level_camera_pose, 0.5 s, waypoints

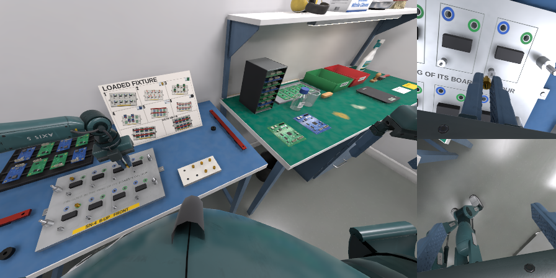R 420 265 200, 0 100 0, 96 0 -29, 110. L -325 463 313, 0 100 0, 90 0 43, 11. Base. Camera 534, 0 72 70, 100 0 0
R605566300500600500596500471110 L419616328500600500590500543011 B500500500

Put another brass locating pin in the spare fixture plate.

R605566300500600499596500471110 L390620330500600500590500543000
